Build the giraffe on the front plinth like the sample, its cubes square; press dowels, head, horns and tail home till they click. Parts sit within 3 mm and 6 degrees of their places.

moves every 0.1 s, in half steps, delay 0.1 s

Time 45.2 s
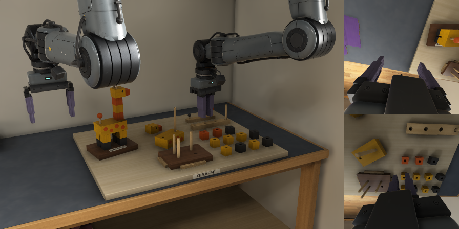C520 R527604542500600500582500558020e579532470 L416586487500600500590500544094e470532414

R548500590500514500500
R547500592500512500500
R548500590500512500500
R549500588501512498500
R545500582501510498500
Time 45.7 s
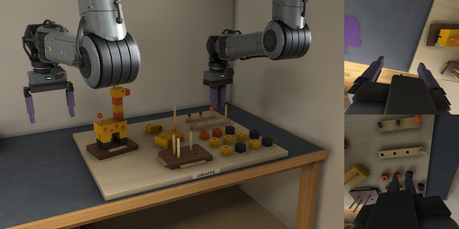C520 R540604567499600499588501547020e570534482 L416585487500600500590500544094e470532414

R538500574501508498500
R527500552500506500500
R517500532502504501500
R509502514
hold
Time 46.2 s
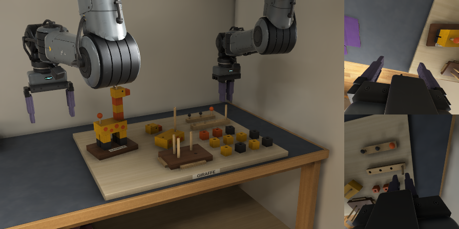C520 R549604583500600500591501541020e567533496 L416585487500600500590500544094e470532414

hold
hold
hold
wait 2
R500518500
R500538500
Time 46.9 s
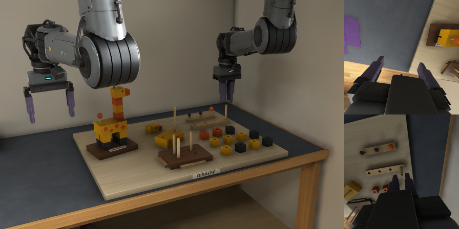C520 R549605584500600500591500540020e567533496 L416586487500600500590500544094e470532414

R500554500
R500562500500500500493
R500552500
R500532500
R500514500
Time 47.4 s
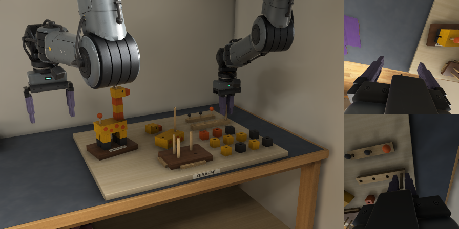C520 R549619584500600500591500540020e567533500 L416586487500600500590500544094e470532414

hold
hold
R498500499500500500487
hold
hold
